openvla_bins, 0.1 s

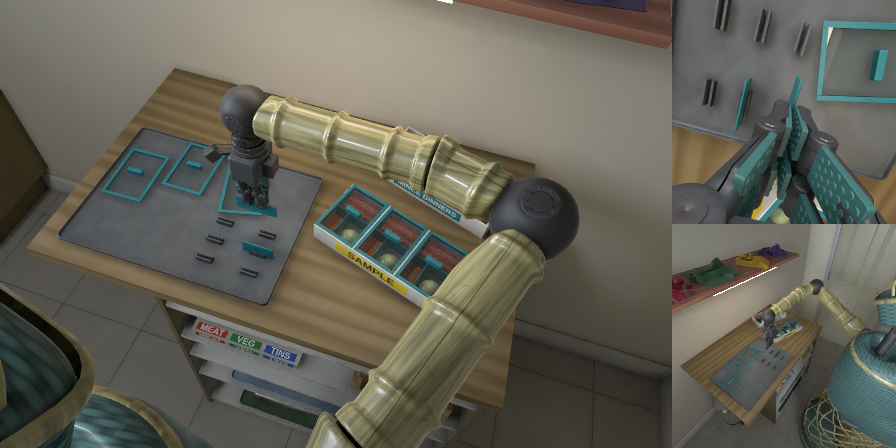R -165 -54 1037, -7 58 81, 31 -76 57, 2. Base. Camera 954, 5 -58 -82

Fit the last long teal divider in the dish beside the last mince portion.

146 126 130 128 130 133 0 128 128 128
